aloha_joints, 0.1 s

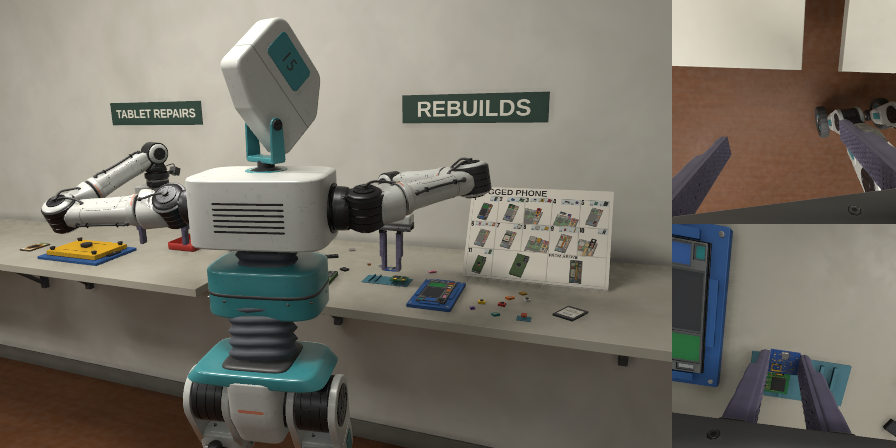R joints 102 53 -106 109 -86 81 -116, 437 -245 67, 1 1 -100, 16 99 1, 33. L joints 133 98 -106 130 103 -114 35, 270 410 179, 0 0 -100, 0 -100 0, 128. Torso joints 388. Base. Camera -1215 -477 616, 94 23 -24, 23 -97 -4
[2.321, 1.712, -1.850, 2.261, 1.805, -1.988, 0.613, 1.00, 1.774, 0.928, -1.848, 1.909, -1.495, 1.413, -2.023, 0.26, 0.388, 0.000, 0.000, 0.000]

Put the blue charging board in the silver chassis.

[2.321, 1.712, -1.850, 2.262, 1.804, -1.989, 0.614, 1.00, 1.795, 1.125, -1.859, 2.060, -1.525, 1.448, -2.054, 0.23, 0.388, 0.000, 0.000, 0.000]
